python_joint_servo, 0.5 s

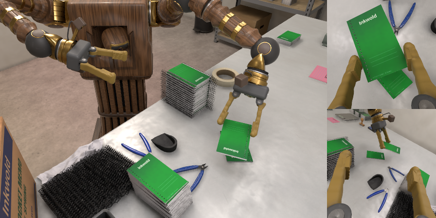R joints 126 19 53 84 40 -30 79, 547 84 1003, 17 96 -23, 98 -18 -1, 100. L joints 124 5 -44 63 75 -67 91, 643 407 870, 50 -32 -80, -52 -86 2, 76. Torso joints 190. Camera 1170 191 1367, -77 2 -64, 2 100 0
right.servo_j([2.194, 0.327, 0.927, 1.472, 0.690, -0.524, 1.382])
right.gripper.move(0.100)
left.servo_j([2.156, 0.082, -0.775, 1.100, 1.311, -1.171, 1.587])
left.gripper.move(0.076)
torso.move(0.190)

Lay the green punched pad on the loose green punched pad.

right.servo_j([2.195, 0.327, 0.927, 1.472, 0.690, -0.524, 1.383])
left.servo_j([2.128, 0.011, -0.793, 1.265, 1.442, -0.945, 1.703])
left.gripper.move(0.067)
